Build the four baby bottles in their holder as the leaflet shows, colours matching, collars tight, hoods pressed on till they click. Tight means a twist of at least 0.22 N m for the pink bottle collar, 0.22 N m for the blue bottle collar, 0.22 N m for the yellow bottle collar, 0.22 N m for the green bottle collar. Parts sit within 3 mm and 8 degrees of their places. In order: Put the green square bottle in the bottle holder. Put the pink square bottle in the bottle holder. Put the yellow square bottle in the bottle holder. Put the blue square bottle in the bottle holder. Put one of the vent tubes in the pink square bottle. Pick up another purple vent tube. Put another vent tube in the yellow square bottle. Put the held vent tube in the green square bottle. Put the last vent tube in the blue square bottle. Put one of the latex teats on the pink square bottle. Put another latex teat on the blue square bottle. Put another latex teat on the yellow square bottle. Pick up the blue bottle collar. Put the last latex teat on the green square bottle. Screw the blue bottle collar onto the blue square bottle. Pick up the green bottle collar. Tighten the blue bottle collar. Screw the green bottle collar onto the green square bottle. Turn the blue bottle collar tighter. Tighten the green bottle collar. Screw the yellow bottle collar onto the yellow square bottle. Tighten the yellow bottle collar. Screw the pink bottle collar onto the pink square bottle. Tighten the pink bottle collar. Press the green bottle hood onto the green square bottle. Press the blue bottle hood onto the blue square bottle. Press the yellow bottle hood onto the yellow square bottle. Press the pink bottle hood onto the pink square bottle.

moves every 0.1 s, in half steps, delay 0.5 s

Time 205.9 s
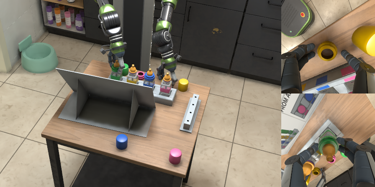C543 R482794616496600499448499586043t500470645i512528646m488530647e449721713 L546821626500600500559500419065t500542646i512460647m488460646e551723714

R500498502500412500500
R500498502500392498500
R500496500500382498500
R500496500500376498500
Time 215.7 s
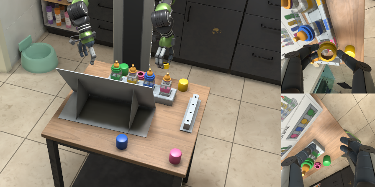C543 R447785621500600500442501582060t500461645i512538647m488538647e442723722 L540787616495590457560537571041t500529644i512471646m488470646e550723712

L470474494509426544500t500478493i500520494
L470476494510428541500
L468478496514428539500
L468480498518428537500
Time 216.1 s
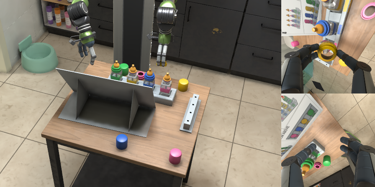C543 R447785621500600500442501582060t500461645i512538647m488538647e442723722 L536782614493588452513548587041t500529644i512471646m488470646e551722711

L466484498522426535500
L466488500524426533500
L466490500526428529500
L466492500526428525500
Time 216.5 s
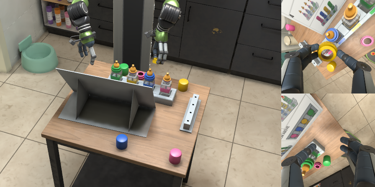C543 R447785621500600500442501582060t500461645i512538647m488538647e442723722 L531777613492588453463541583041t500529644i512471646m488470646e551722710

L466494500527428520500
L466496500527426518500
L464498500527426514500
L464500500529426510500
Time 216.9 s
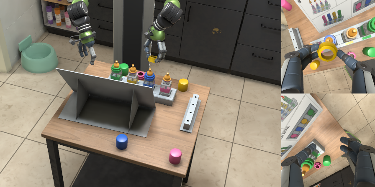C543 R447785621500600500442501582060t500461645i512538647m488538647e442723722 L525775612493592461423520561041t500529644i512471646m488470646e551722709

L462500500526426506500
L462500498524424505500
L460500496522422503500
L456500495520420501500
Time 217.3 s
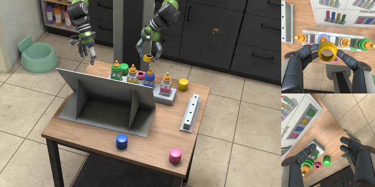C543 R447785621500600500442501582060t500461645i512538647m488538647e442723722 L519774612495596474403501524041t500529644i512471646m488470646e551722708

L451502493516422501500
L451506491510426499500
L463516492506440500500
L478524495502454500500
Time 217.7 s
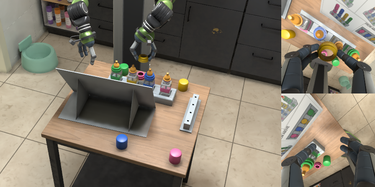C543 R447785621500600500442501582060t500461645i512538647m488538647e442723722 L513774612499599489402497479041t500529644i512471646m488470646e549722706

L492520500502474500500
L498512502
L500502502
hold
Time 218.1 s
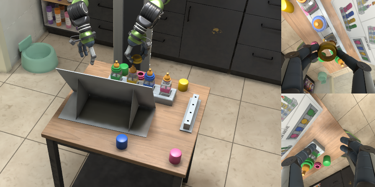C543 R447785621500600500442501582060t500461645i512538647m488538647e442723722 L505775610501600500423501437041t500529644i512471646m488470646e546721703

L500498504498500500500
hold
hold
L502500502
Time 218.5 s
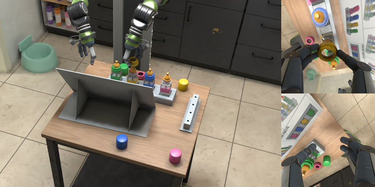C543 R447785621500600500442501582060t500461645i512538647m488538647e442723722 L502778609502600502437503422041t500529644i512471646m488470646e544721702

L502504502
L502508502
L502512502
L502514502
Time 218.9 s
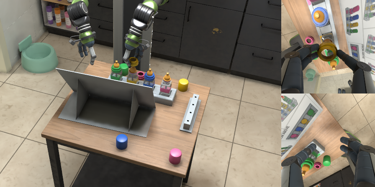C543 R447785621500600500442501582060t500461645i512538647m488538647e442723722 L502778610501600502437502422041t500529644i512471646m488470646e545721703

L502514502
L502512502
L502512502502500500500
L502512502
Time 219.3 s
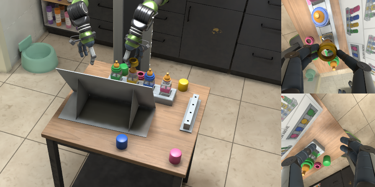C543 R447785621500600500442501582060t500461645i512538647m488538647e442723722 L502779610502600501437502422041t500529644i512471646m488470646e545721703

L500512502
L500512502
L500512502
L500514502
